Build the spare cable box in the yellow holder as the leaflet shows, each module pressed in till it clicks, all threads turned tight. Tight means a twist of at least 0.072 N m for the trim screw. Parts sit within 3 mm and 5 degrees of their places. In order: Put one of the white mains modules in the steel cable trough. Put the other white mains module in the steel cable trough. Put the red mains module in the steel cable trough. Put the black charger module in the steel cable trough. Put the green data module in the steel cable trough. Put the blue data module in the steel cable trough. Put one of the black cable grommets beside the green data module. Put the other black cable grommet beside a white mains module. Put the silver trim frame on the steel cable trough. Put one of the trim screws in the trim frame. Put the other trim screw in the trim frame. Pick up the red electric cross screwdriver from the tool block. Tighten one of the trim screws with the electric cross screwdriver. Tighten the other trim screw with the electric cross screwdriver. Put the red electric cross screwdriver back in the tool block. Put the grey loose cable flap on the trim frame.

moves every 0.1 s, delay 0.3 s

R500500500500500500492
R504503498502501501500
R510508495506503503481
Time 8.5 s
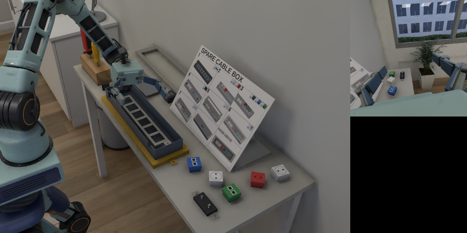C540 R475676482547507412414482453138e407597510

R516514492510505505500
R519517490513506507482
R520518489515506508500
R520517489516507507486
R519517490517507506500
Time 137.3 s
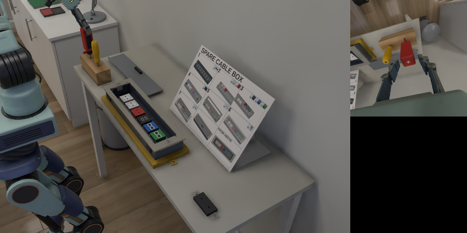C540 R395688632529594517447501585064e342588546

R500520500
R500510500
hold
hold
R500500500500500500460
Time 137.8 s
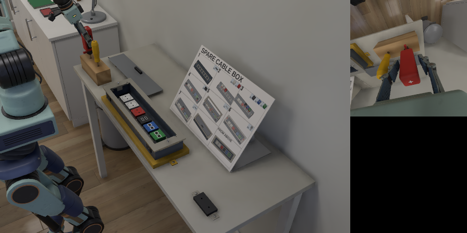C540 R396703632529594517447501585064e341593552

R500500500500500500460
R500500500500500500460
R500500500500500500460
R500500500500500500490
R500500500500500500490
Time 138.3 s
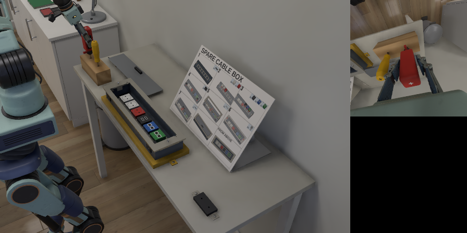C540 R396703632529594518447500585045e341594552

R500500500500500500490
hold
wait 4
Re512493498
Re523487497
R500500500e527486497
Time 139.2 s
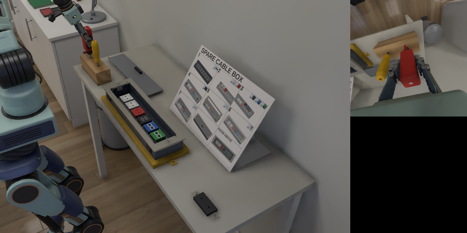C540 R396703632529594518447500585041e341594552

Re527488497
Re527489497
Re526490498
Re526492498
Re526493498
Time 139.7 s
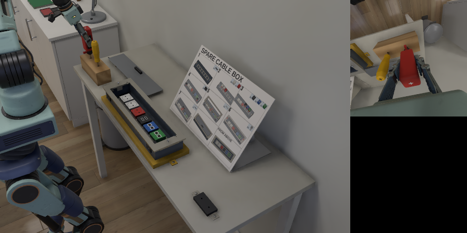C540 R396703632530594517447501585041e351589551

R500499501e526494498
Re526495498
R500499500501499500500e526497497
R499499500e526497497
Re526498499
